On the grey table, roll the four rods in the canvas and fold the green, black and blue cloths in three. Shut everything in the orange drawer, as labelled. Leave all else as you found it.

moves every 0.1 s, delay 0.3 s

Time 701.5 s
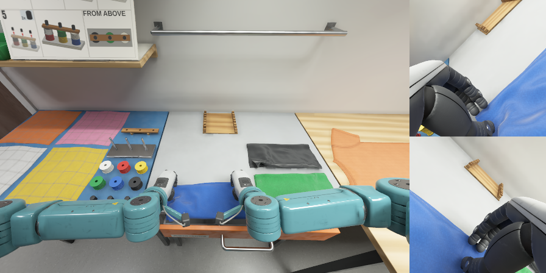C545 R527627312500598521502479598019t515530624i521564625m504564625e599576278 L473627312500598521498521402019t515470624i521436625m504436625e399584271 E500545

Rt499487502
hold
hold
Lt501512501
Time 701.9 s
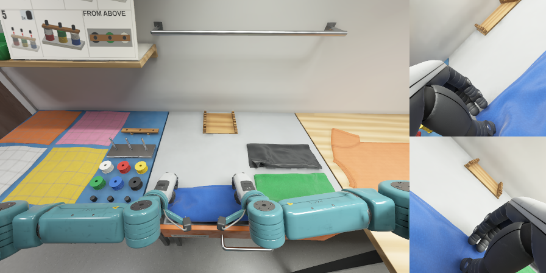C545 R527627310500598521502479598020t515529624i521564625m504564625e600577277 L474627310500598521498521402020t515470625i521436625m504436625e399584271 E500545

R501507498t500488502 L500507497
R501507496 L500507496
R501507494 L500506495
R501507494t500488502 L500506494
R501507494 L500506495
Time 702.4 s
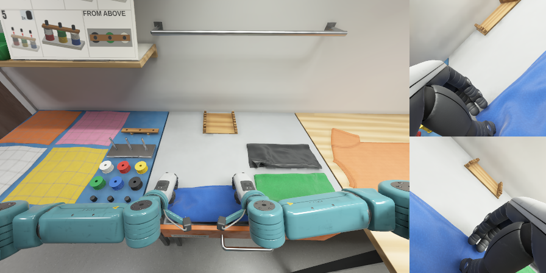C545 R527627310500598521502479598021t515528624i521564625m504564625e600577277 L474627310500598521498521402020t515471624i521436625m504436625e399584271 E500545

R501506494 L500505496
R501504495t500488502 L500503496
R501502497t500489502 L500501497
R501498500501500500500t500484501i500505500m500506500 L500497499t500508501
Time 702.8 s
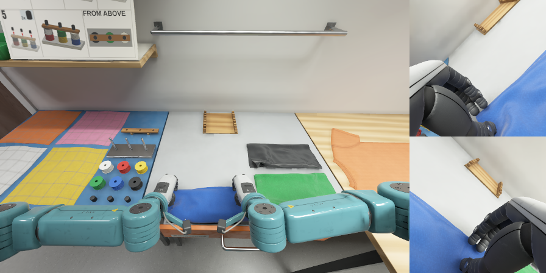C545 R527627308500598521502479598020t515529624i521564625m504564625e600577277 L474627309500598521498521402021t516472624i521436625m504436625e399585270 E500545

R501493502502500500500t500485500i500506500 L500493502501500500500t500505501
R500488505503500500500t500488499m500505500e500493504 L500487504502500500500t500501500
R500483508505500500500t500500499 L500483504502500500500t499493499
R500481509506500499500t500509499 L500481505502500500500t499491499
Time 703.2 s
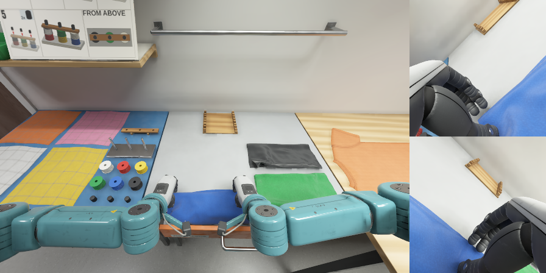C545 R527626307500598521502479598028t515522626i521565625m504565625e600577277 L474626307500598520498520402028t516478625i521436625m504436625e399585270 E500545

R500481509505500499500t500511499 L500481506e502492509
R500481509505499500500 L501481506502500500500t500496499e502492510
R500482509506499500500 L500481506e502493508
R500485507505500500500 L500485504501500500500t500499500e502495505
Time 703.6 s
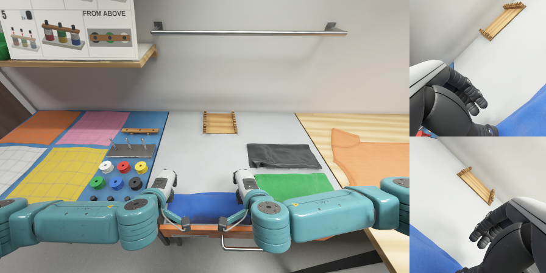C545 R528619310501596527502473596040t515515625i521570625m504570625e600575278 L474619310500597523498523403025t515475625i521436625m504436625e399583272 E500545

L500492502e501497503
R500498501
hold
hold
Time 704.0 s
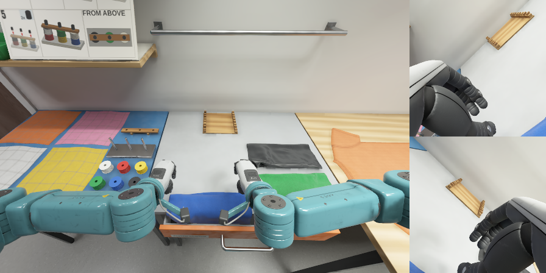C545 R528611314501594534501466594033t515523624i521570625m504570625e600572280 L474611312500597525498525403021t515471624i521436625m504436625e400580275 E500545

B497499500
B489498500
L500500500 B478497500
B466496499
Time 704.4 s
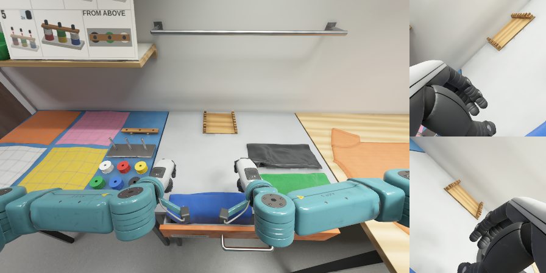C545 R528611314501594534501466594032t515523624i521570625m504570625e600572280 L474611312500597525498525403020t515471625i521436625m504436625e400580275 E500545

B455494499
B447493499
B442493500
B439492500
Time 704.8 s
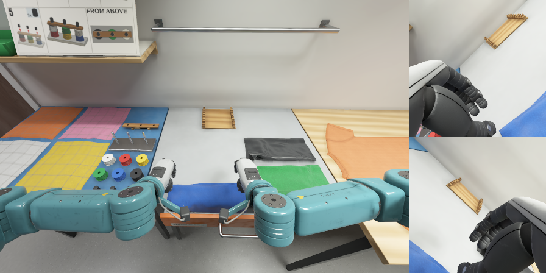C545 R528611314501594534501466594032t515523624i521570625m504570625e600572282 L474611312500597525498525403020t515471625i521436625m504436625e400579278 E500545

B439492499
B442492499
B447493499
B454494499
